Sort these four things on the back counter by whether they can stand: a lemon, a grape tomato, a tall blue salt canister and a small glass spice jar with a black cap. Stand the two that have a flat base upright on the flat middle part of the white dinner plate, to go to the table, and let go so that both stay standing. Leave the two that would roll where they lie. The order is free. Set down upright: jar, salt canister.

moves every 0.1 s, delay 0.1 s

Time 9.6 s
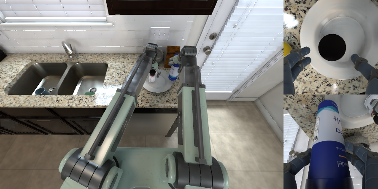C555 R557633407507577564401500511059t500457645i512534647m488533647e550592344 L516659407506599516593500462084t500551646i512450647m488451646e503603375

R448501505498493501500 L457472485
R447510505498492501500 L450479492
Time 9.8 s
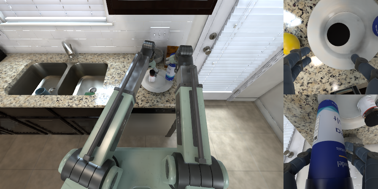C555 R550633408504577563400500507059t500457645i512534647m488533647e547592345 L510653403506598516593500462084t500551646i512450647m488450646e499598371

R455520505498493500500 L448483496
R471527503499494500500 L453486498
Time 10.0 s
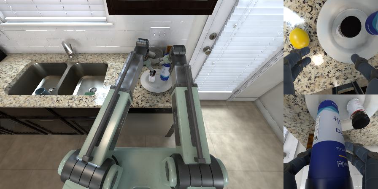C555 R541635409501578562400500502059t500457645i512534647m488533647e541592346 L501650402507598516593500462084t500551646i512450647m488450646e491594369

R485526501 L461489499
R494522500 L476494499
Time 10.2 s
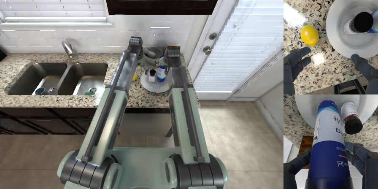C555 R536640410499579562400500499059t500457645i512534647m488533647e537596347 L493647402507598516593500462084t500551646i512450647m488450646e484592368

R499516499
R500509500
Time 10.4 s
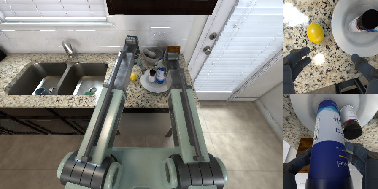C555 R535644410499579562400500498059t500457645i512534647m488533647e536600347 L488646402507599516593500462084t500551646i512450647m488450646e479591368

R501505499
R500502500
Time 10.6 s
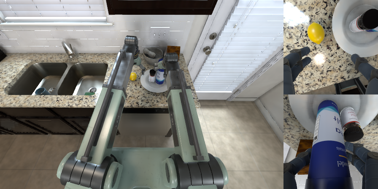C555 R535646410499579562400500498059t500457645i512534647m488533647e536601347 L488646402507599516593500462084t500551646i512450647m488450646e479591368

hold
Rt500510500i500490498
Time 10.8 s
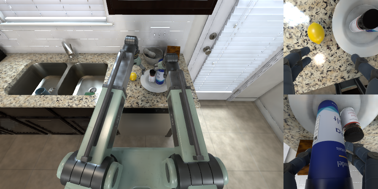C555 R535646410499579562400499498059t500457645i512534647m488533647e536602347 L488646402506599516593500462084t500551646i512450647m488450646e479591368

L500499500
hold
R500500499t500509499i500493498m500494499
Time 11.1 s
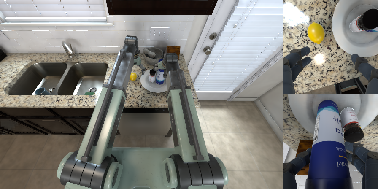C555 R535646410499579562400500498059t500457645i512534647m488533647e536602347 L488646402506599516593500462084t500551646i512450647m488450646e479591368

Rt500503500i500498500m500498500
R500501500t500499500i500501500m500501500
R500501499t500497500i500503500m500503500
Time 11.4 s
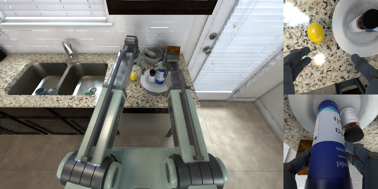C555 R535646410499579562400500498061t500456646i512535647m488533647e536602347 L488646402506599516593500462084t500551646i512450647m488450646e479591368

R500500499t500495500i500505500m500505500
R500497498t500483500i500521500m500523500
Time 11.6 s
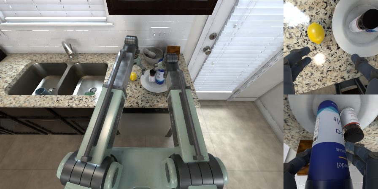C555 R535647409499579562400500498064t500454646i512536647m488535647e536602347 L488646402506599516593500462084t500551646i512450647m488450646e479591368

R500492496t500482500i500523500m500525500
R500483488t500490499m500518499
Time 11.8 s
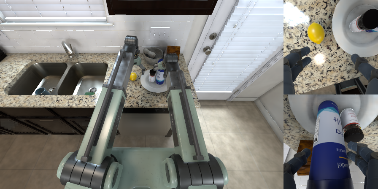C555 R535646409499579562400500498086t500445646i512548647m488547648e536602347 L488646402506599516593500462084t500551646i512450647m488450646e479591368

R501474480
R501464470t500501500
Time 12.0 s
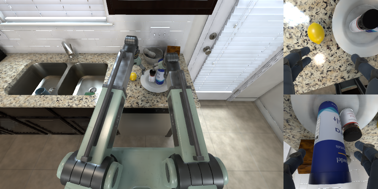C555 R535644407499579562400499498103t500438645i512558647m488558647e536600345 L488646402506599516593500462084t500551646i512450647m488450646e479591368

R501457464m500501500
R501453461
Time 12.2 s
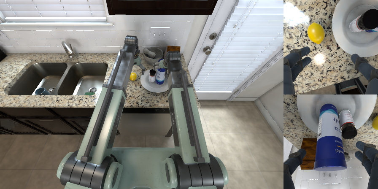C555 R535637402499579562400499498103t500439645i512560647m488559646e536596341 L488646402506599516593500462084t500551646i512450647m488450646e479591368

R501454461
R501459466
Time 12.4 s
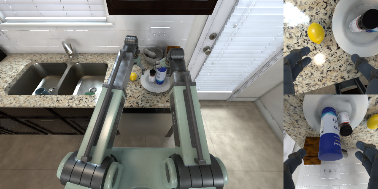C555 R535629395499579562400499498104t500439646i512560647m488560646e537590335 L488646402506599516593500462084t500551646i512450647m488450646e479591368

R501466472
R501479483
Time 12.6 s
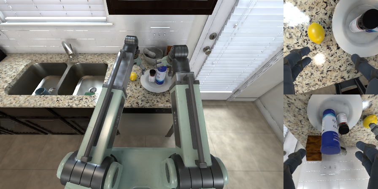C555 R535622389499579562400499498104t500439646i512560647m488560646e537584329 L488646402506599516593500462084t500551646i512450647m488450646e479591368

hold
R500497498
